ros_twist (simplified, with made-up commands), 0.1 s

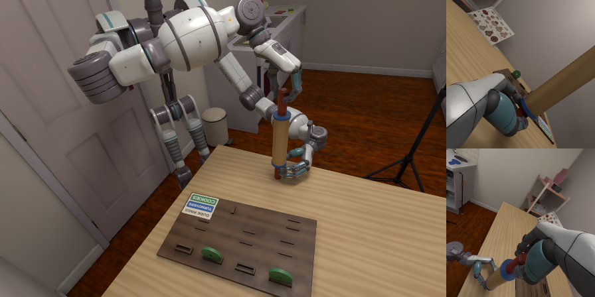R 701 127 399, -2 2 -100, 97 24 -2, 20, tips 21 37 153, 34 77 155, 9 77 154. L 701 137 69, -37 -92 -11, -93 37 0, 23, tips 22 -36 153, 30 -80 155, 5 -80 155. Base. Camera 1195 -381 773, -68 36 -64, 55 83 -11

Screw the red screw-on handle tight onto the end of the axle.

right_twist: {linear: {x: -0.001, y: 0.005, z: -0.002}, angular: {x: 0.01, y: -0.04, z: -1.10}}
right_gripper: {position: 0.005}
right_thumb: {thumb_x: 0.000, thumb_y: 0.021, thumb_z: -0.011}
right_index: {index_x: -0.002, index_y: -0.010, index_z: 0.000}
right_middle: {middle_x: 0.002, middle_y: -0.011, middle_z: -0.003}
left_twist: {linear: {x: 0.000, y: 0.000, z: 0.000}, angular: {x: 0.00, y: 0.00, z: 0.00}}
left_gripper: {position: 0.008}
left_thumb: {thumb_x: -0.010, thumb_y: 0.009, thumb_z: 0.009}
left_index: {index_x: 0.000, index_y: 0.000, index_z: 0.000}
left_middle: {middle_x: 0.000, middle_y: 0.000, middle_z: 0.000}
cmd_vel: {linear: {x: 0.000, y: 0.000}, angular: {z: 0.00}}
